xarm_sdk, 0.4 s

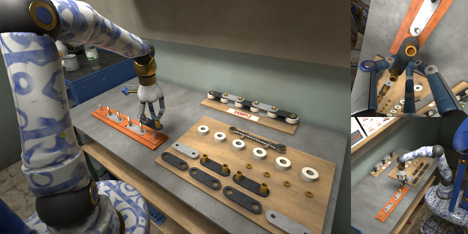R 440 132 107, 1 -1 -100, 100 0 1, 15, tips 0 -35 146, 5 3 146, -5 3 146. Base. Camera 29 -342 542, 61 54 -58, 63 -78 -7
arm.set_servo_cartesian([440.3, 132.1, 106.7, 179.6, 0.5, 90.2])
arm.set_gripper_position(89)
arm.move_thumb(0.0, -35.0, 146.3)
arm.move_index(4.9, 3.0, 146.4)
arm.move_middle(-4.7, 3.0, 146.4)
base.move(0.0, 0.0, 0.0)

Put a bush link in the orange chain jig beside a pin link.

arm.set_servo_cartesian([439.1, 162.4, 96.3, 179.7, 0.1, 90.3])
arm.set_gripper_position(176)
arm.move_thumb(0.0, -5.8, 133.8)
arm.move_index(-27.5, -15.7, 114.7)
arm.move_middle(27.4, -15.7, 114.7)
base.move(0.0, 0.1, 0.0)
